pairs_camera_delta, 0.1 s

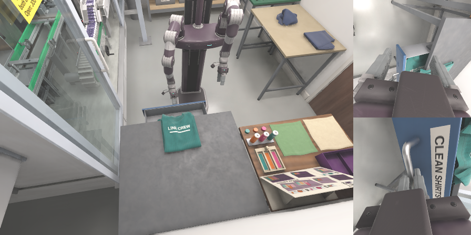R -19 -105 1550, 14 99 -2, 7 -3 -100, 12. L 361 -293 1398, -2 88 48, 7 48 -88, 85. Base. Camera 1302, -1 -52 -85

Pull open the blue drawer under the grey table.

R: position x=-5 y=-21 z=+11 rotation rx=-0.1 ry=+0.3 rz=+1.0 grip=-12 | L: position x=+0 y=-1 z=+0 | base forward=+0 left=+0 turn_left=+0.0
